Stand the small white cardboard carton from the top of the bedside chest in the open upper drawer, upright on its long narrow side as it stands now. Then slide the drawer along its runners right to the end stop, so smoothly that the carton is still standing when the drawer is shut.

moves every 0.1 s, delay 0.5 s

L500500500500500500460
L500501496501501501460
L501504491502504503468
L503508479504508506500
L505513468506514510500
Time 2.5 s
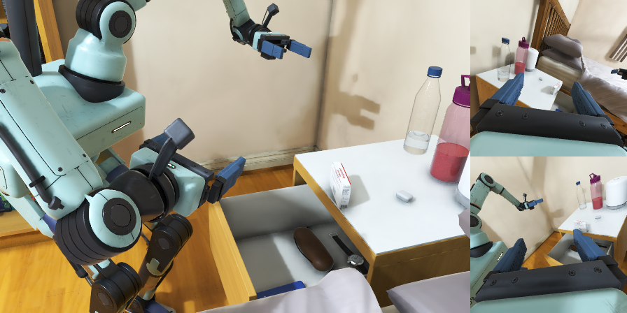C531 R491572376543512589586524455094e422510352 L542574514557507418419486442094e477507537

L506519453510519514500
L507523443515523517500
L508527436520525517500
L509529435523525516500
L510530436526524512500
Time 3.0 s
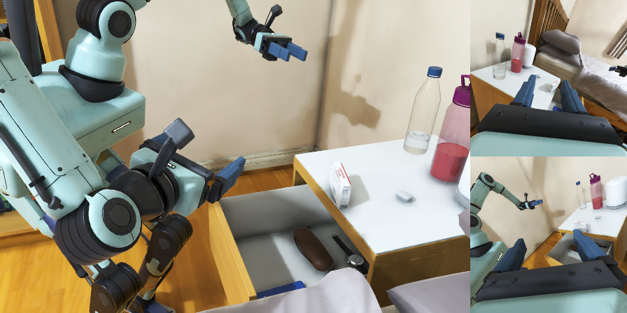C531 R491572376543512589586524455094e422510352 L543576508550513414416483449050e479507535

L511530438529522508500
L514529439530521502500
L517530440531519497500
L520529441529517492500
L522527442527514488500
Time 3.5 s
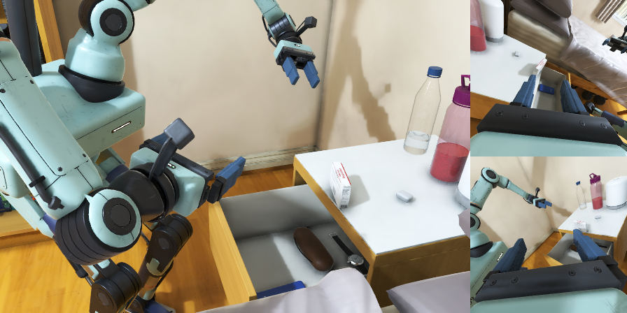C531 R491572376543512589586524455094e422510352 L546588482510546412407472474050e489508521

L522522447523512487500
L520518455519509487500
L515513467513507489500
L510508479508504492500
L505505490
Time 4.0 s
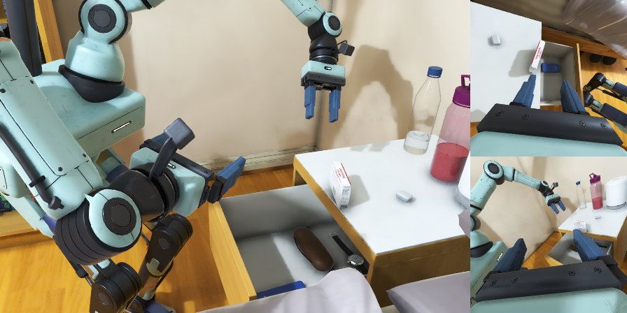C531 R491572376543512589586524455094e422510352 L554601456492580440402484491050e498510498

hold
L501501499500500499500
L500500500
hold
L500500500500500500490
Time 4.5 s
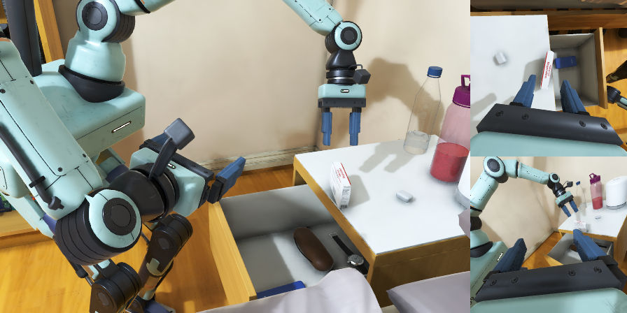C531 R491572376543512589586524455094e422510352 L560606442499590457400499500050e500513485

L500503499
L500508497
L500518492
L501528487
L501536483
